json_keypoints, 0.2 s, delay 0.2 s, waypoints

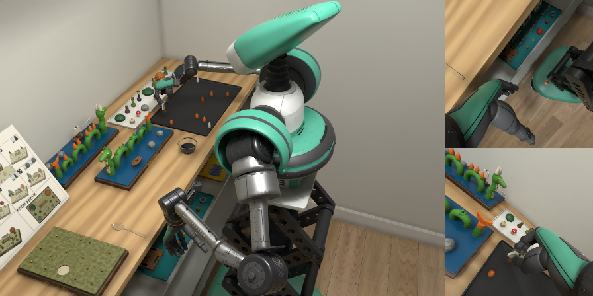R 558 -296 81, 8 1 -100, 100 6 8, 1, tips 15 38 124, 24 54 125, 6 54 125, -10 43 56, -22 41 51. L 181 268 -28, -61 10 -78, -74 26 61, 96, tips 15 12 123, 21 -106 124, 4 -106 125, -13 -107 122, -28 -104 102. Base. Camera -190 1032 1035, 27 -74 -62, -94 -35 1
{"right": {"points": [548.5, -297.4, 200.2, 547.4, -297.1, 79.7, 568.1, -295.8, 81.3], "thumb": [14.7, 38.3, 123.8], "index": [24.0, 53.8, 125.2], "middle": [5.9, 54.4, 125.1], "ring": [-10.1, 43.1, 55.8], "little": [-21.8, 41.4, 50.8]}, "left": {"points": [254.0, 256.0, 66.5, 137.4, 283.1, 7.9, 223.8, 252.4, -63.2], "thumb": [15.0, 12.0, 123.1], "index": [21.1, -105.7, 124.2], "middle": [4.0, -106.2, 125.3], "ring": [-12.6, -106.9, 121.5], "little": [-28.2, -104.4, 102.2]}, "base": [0.0, 0.0, 0.000]}

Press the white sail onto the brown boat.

{"right": {"points": [538.3, -227.1, 266.5, 537.6, -226.8, 146.1, 557.5, -225.4, 147.7], "thumb": [17.7, 56.8, 116.4], "index": [21.6, 44.9, 121.5], "middle": [5.4, 45.4, 120.5], "ring": [-10.2, 43.6, 55.5], "little": [-21.4, 41.4, 50.8]}, "left": {"points": [253.2, 256.3, 67.4, 137.1, 283.3, 7.7, 224.1, 252.7, -62.6]}, "base": [0.0, 0.2, 0.000]}
